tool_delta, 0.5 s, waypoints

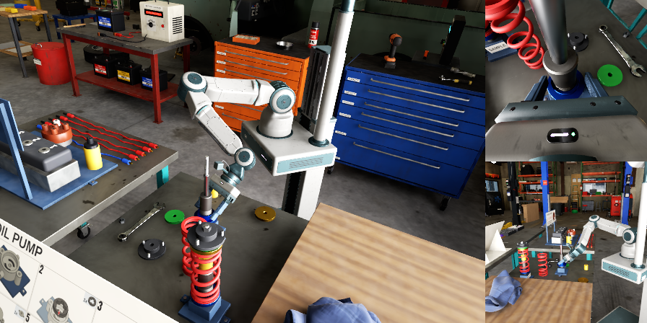R -71 768 920, -56 64 -52, -69 0 73, 74. Base. Camera 868, 4 52 85, 100 -7 0

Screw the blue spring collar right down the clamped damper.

R502500500574500439500 B500500500
